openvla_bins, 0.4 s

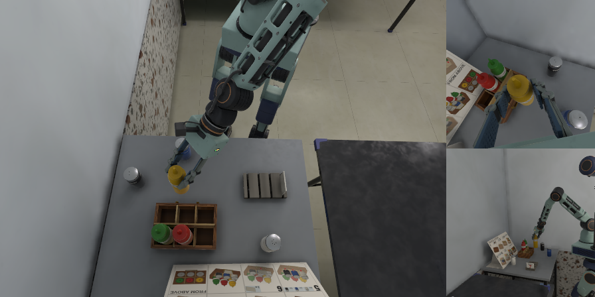R -125 72 691, -53 68 51, -63 -72 30, 49. Base. Camera 872, 3 -42 -91

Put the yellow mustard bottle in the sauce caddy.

171 177 99 127 128 127 76 128 128 128
